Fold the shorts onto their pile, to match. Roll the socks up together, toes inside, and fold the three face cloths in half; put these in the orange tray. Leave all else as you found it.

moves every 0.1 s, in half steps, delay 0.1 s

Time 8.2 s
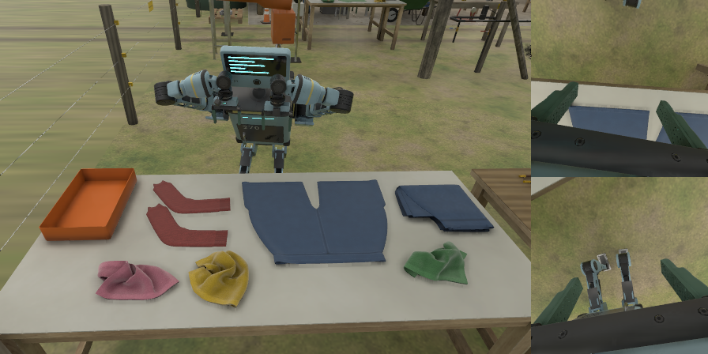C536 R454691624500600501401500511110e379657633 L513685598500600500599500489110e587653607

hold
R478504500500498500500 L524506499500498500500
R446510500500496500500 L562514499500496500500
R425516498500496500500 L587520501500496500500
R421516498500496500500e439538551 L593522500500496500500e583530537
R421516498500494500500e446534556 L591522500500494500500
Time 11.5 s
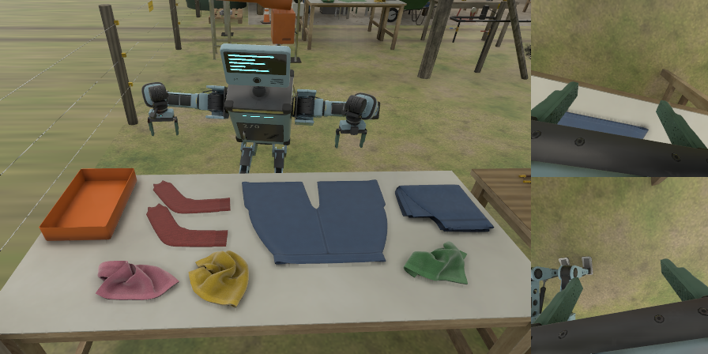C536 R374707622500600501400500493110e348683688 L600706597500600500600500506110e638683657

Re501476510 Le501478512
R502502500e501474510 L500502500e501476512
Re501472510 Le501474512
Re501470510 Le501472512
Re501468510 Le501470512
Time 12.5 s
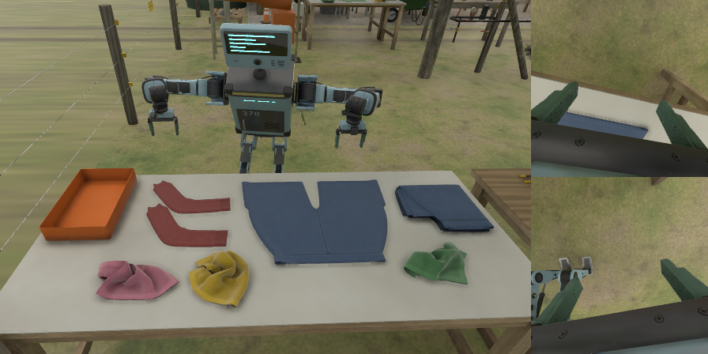C536 R375707622500600501400500493110e348669693 L601706597500600500600500506110e639669663

Re501464506 Le501466508
R500500498e500464504 Le501464506
Re500462502 Le501464506
Re500462502 Le500462504
R500498500e500462502 L500498500e500462504
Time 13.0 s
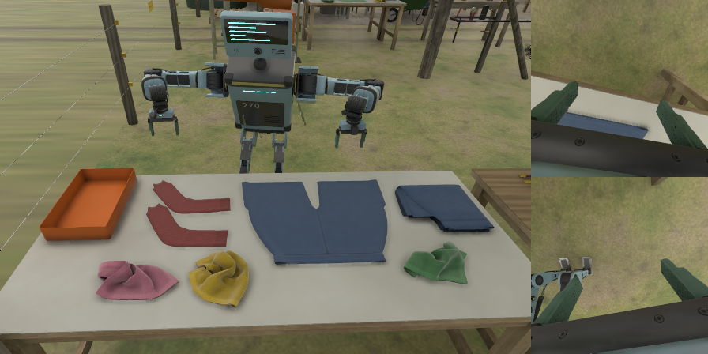C536 R375707622500600501400500493110e348657695 L601707597500600500600500506110e639657665

Re500466502 Le500466502
Re500472500 Le500472500
R500498500e500478500 Le500476500
Re500482500 L500498500e500480500
R500498500 Le500484500
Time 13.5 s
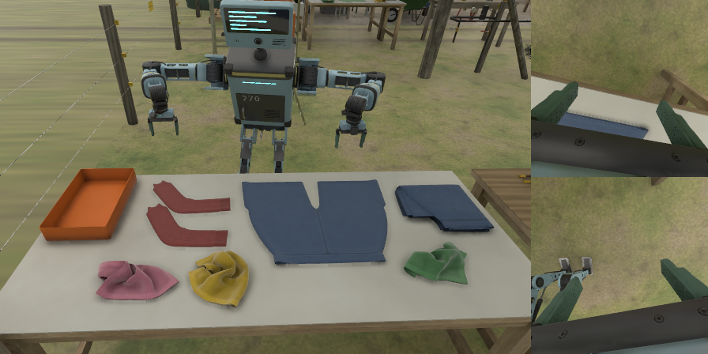C536 R375707622500600501400500493110e349650695 L601707597500600500600500506110e639650665

L500498500
hold
hold
hold
hold
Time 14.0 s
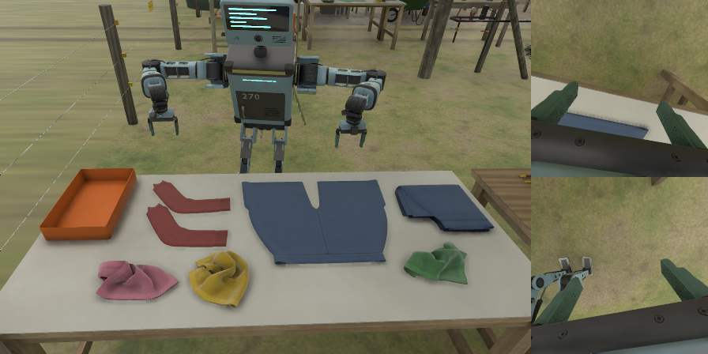C536 R375707622500600501400500493110e349648695 L601706597500600500600500506110e639648665

hold
E506510
E519534
E535561
E544577
E540571
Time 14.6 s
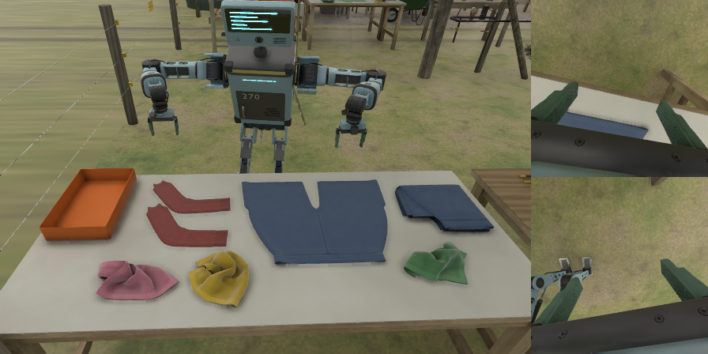C536 R375707622500600500400500493110e349648695 L600706597500600500600500506110e639648665

E526547
hold
hold
hold
hold
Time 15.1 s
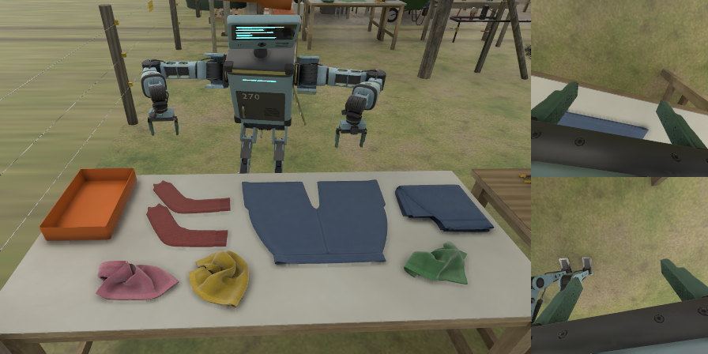C536 R375707622500600500400500493110e349648695 L601706597500600500600500506110e639648665

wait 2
E500503
E498521
E496548
E493571
E493576
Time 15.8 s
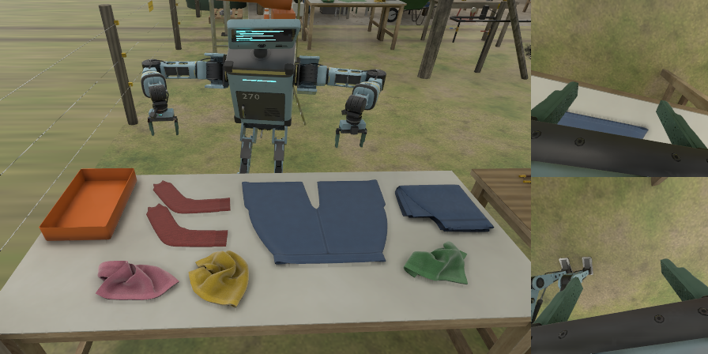C536 R375707622500600500400500493110e349648695 L601706597500600500600500506110e639648665

E494558
hold
hold
hold
hold
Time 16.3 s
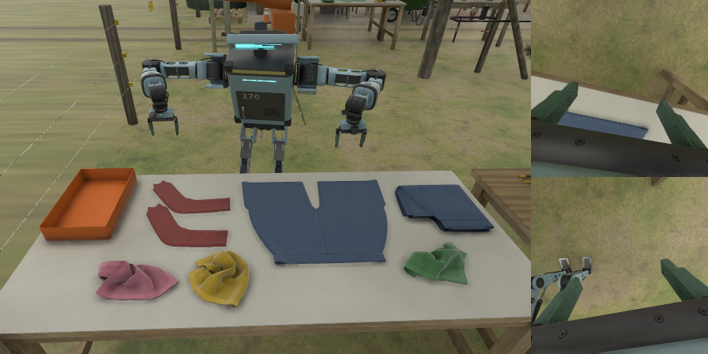C536 R375707622500600500400500493110e349648695 L601706597500600500600500506110e639648665

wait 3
B503500504
B510500512
B518501523
B527502534
B535502544
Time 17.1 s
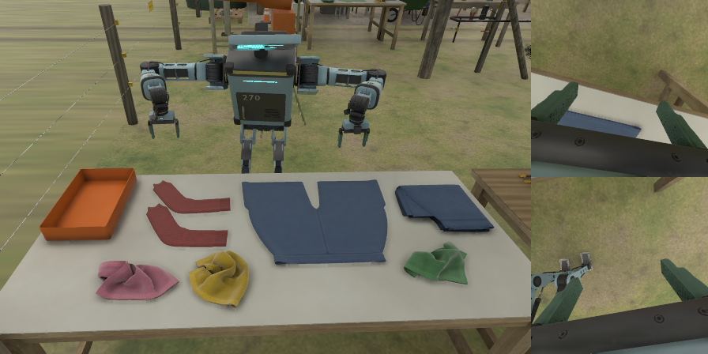C536 R380707608500600500401500487110e349648678 L607706597500600500599500513110e641648667

B542503553
B548504561
B552505567
L502502499 B556505573
B559505576
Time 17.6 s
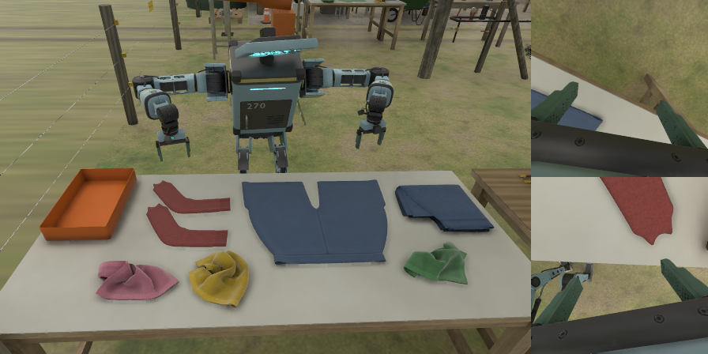C536 R407707556500600500407500464110e361648617 L630706600500600500593500536110e647648676

B561506577
B560506577
B559506576
B556505573
B553505568
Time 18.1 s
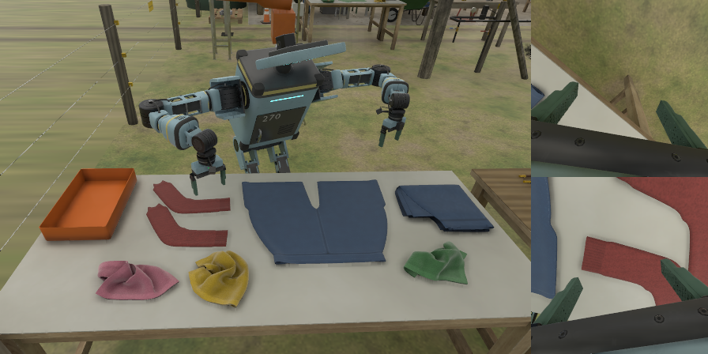C536 R451707507500600501420500440110e386648561 L655706608500600500581500559110e650649685

B548504561
R500498503500500500500 B542503554
B536503546
B528502536
B519501525
